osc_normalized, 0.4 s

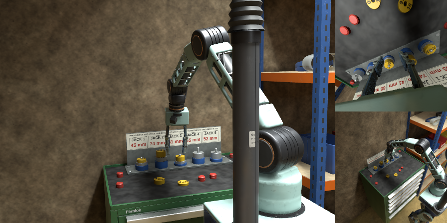R 624 93 100, 21 -2 -98, 15 99 2, 54. Base. Camera -647 432 440, 96 -23 -13, -24 -97 -3

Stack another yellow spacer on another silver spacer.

[-0.455, 0.348, -0.083, -0.006, -0.005, 0.341, 0.22, 0.000, 0.000, 0.000]
